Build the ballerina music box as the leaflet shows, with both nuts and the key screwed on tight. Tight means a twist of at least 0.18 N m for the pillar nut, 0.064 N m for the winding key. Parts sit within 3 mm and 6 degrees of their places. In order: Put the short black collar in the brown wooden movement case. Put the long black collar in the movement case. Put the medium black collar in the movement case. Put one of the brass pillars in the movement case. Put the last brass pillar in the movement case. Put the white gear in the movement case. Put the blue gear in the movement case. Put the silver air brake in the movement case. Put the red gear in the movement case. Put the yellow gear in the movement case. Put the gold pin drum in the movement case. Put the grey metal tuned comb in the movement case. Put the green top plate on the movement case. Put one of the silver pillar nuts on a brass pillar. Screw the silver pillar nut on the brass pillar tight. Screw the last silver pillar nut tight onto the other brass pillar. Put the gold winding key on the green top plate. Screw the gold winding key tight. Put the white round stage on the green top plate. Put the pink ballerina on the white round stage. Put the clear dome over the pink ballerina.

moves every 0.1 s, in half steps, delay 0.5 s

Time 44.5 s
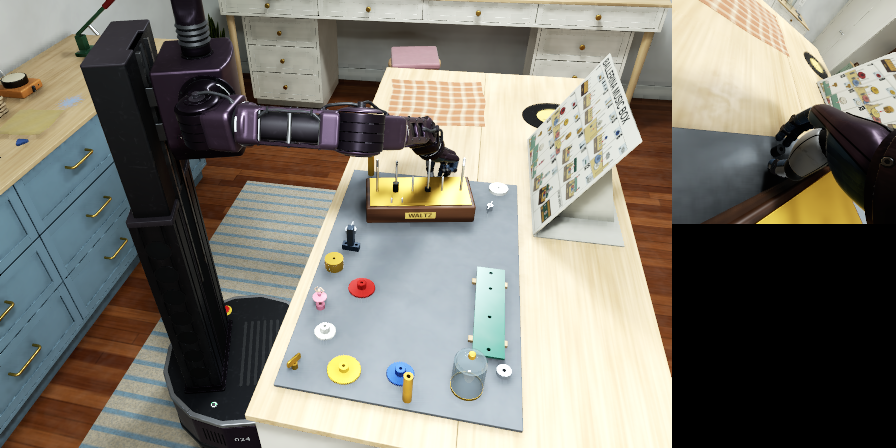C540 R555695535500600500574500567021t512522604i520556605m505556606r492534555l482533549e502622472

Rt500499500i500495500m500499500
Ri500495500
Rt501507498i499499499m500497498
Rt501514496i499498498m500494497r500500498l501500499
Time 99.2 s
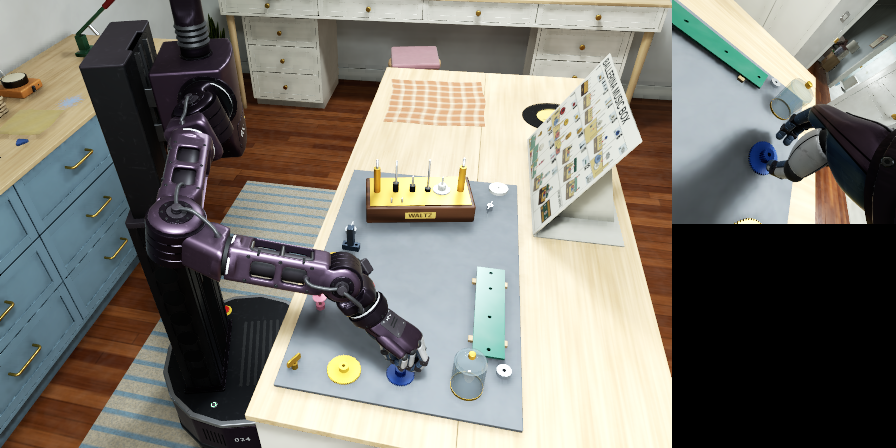C540 R519690392500600501592500461030t513518604i520560605m506561606r492534555l482532550e431628412

hold
hold
hold
hold
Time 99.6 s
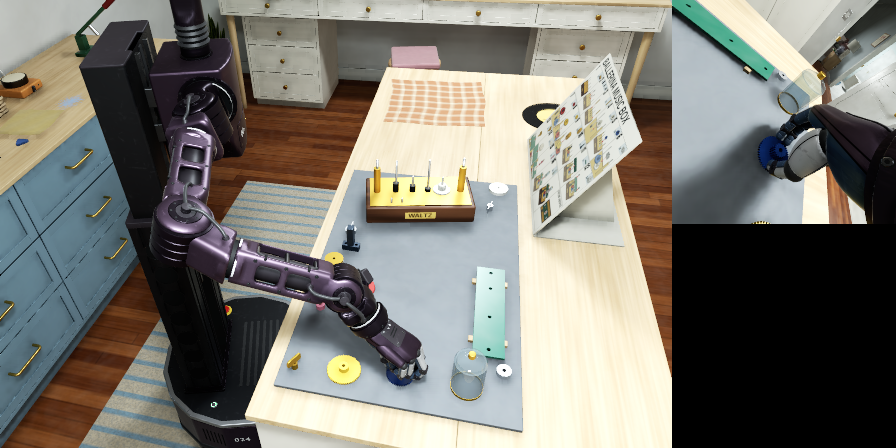C540 R519695392500600500592500461030t513518604i520560605m506561606r492534555l482532550e432628412

R497500508
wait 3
Rt500504500i500495500m500494500
hold
Rt500504500i499494500m500494500
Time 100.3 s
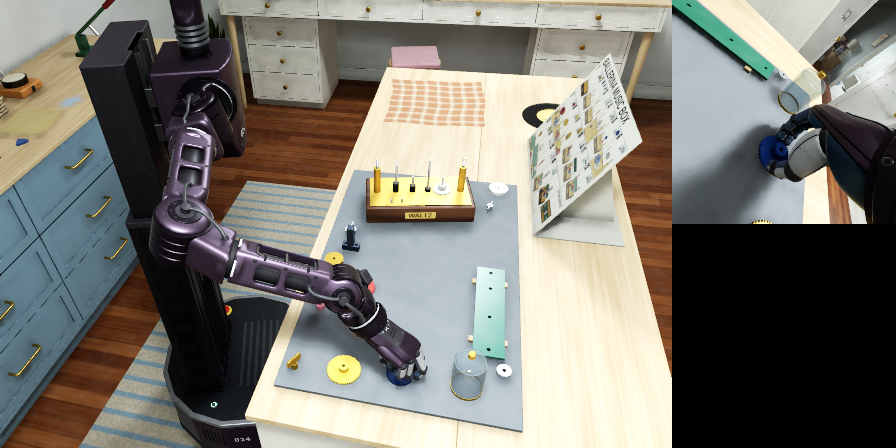C540 R519695393500600501592500461030t513518604i520560605m506561606r492534555l482532550e432628412

Rt499504500i499494500m500494500
Ri500494500m500494500
Rt500503500i500494499m500494499
Rt500504500i500494499
Rt500499500i500495500m500499499
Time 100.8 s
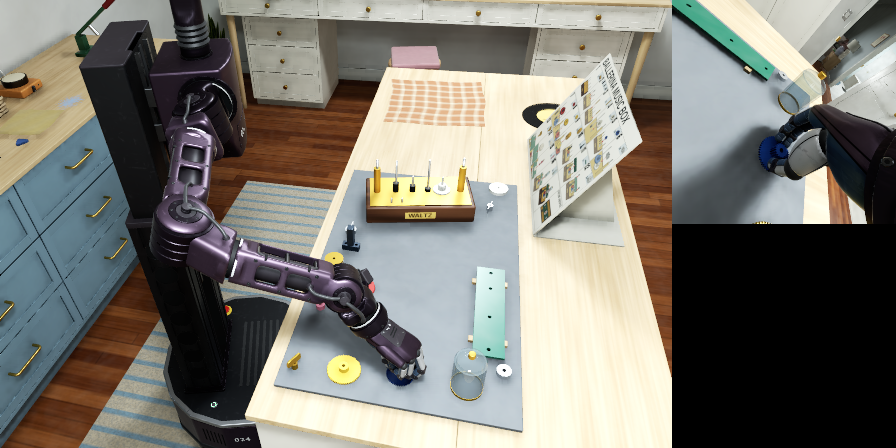C540 R519695393500600501592500461021t513522604i520555605m505555606r492534555l482532550e432628412

Rt500503499i499500500m500498499
Rt501509498i499499499m499495498r500500499l500501499
Rt502515496i499497498m499493497r500500497l500500498
Rt501511497m500494498
